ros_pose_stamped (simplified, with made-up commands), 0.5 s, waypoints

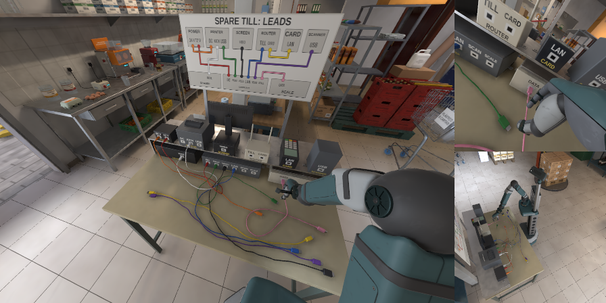R 525 205 93, 0 19 -98, 99 14 3, 18, tips 15 24 124, 15 70 125, 6 43 74. Base. Head 32 42. Camera 11 218 766, 63 40 -67, 54 -84 0
pose: {position: {x: 0.5246, y: 0.2053, z: 0.0934}, orientation: {x: -0.654, y: -0.751, z: -0.071, w: 0.061}}
gripper: {position: 0.0180}
thumb: {thumb_x: 0.0155, thumb_y: 0.0237, thumb_z: 0.1243}
index: {index_x: 0.0153, index_y: 0.0700, index_z: 0.1253}
middle: {middle_x: 0.0064, middle_y: 0.0435, middle_z: 0.0743}
base: {forward: 0.0000, left: 0.0000, turn_left: 0.000}
head: {pan: 0.565, tilt: 0.734}

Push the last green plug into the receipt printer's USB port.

pose: {position: {x: 0.5165, y: 0.2180, z: 0.0534}, orientation: {x: -0.725, y: -0.657, z: -0.160, w: 0.130}}
gripper: {position: 0.0178}
thumb: {thumb_x: 0.0154, thumb_y: 0.0232, thumb_z: 0.1243}
index: {index_x: 0.0152, index_y: 0.0703, index_z: 0.1252}
middle: {middle_x: 0.0064, middle_y: 0.0436, middle_z: 0.0736}
base: {forward: 0.0002, left: 0.0000, turn_left: 0.000}
